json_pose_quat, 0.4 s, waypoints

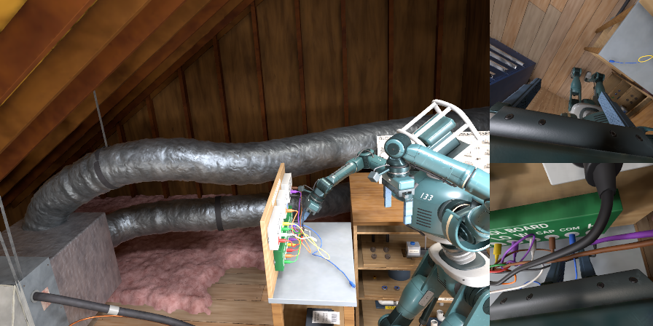R 464 -433 111, 56 -14 -81, -24 -97 0, 25. L 331 250 448, 0 0 -100, 0 -100 0, 110. Base. Camera 886 1316 1038, -10 -94 -32, -98 14 -11
{"right": {"position": [0.464, -0.433, 0.111], "rotation": [0.036, 0.945, -0.117, 0.302], "gripper": 0.025}, "left": {"position": [0.331, 0.250, 0.448], "rotation": [0.000, 1.000, 0.000, 0.000], "gripper": 0.110}, "base": [0.000, 0.000, 0.000]}

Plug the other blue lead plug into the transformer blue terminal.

{"right": {"position": [0.393, -0.349, 0.132], "rotation": [-0.031, 0.948, 0.095, 0.302]}}
